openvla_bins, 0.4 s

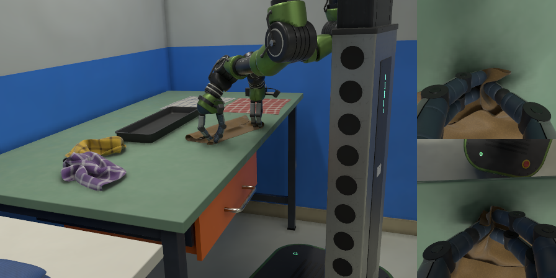R 189 -63 1547, 5 96 28, -32 28 -90, 0, tips 0 -4 145, 12 15 147, -12 10 147. L 12 -4 1377, 6 96 28, -93 15 -33, 0, tips 0 5 146, 12 -9 148, -12 -14 147. Base. Camera 1204, -5 -96 -28

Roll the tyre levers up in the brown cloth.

128 128 128 128 128 128 0 128 137 122 128 118 124 128 117 124 128 128 128 128 128 128 0 128 118 121 128 135 123 128 138 124 128 128 128
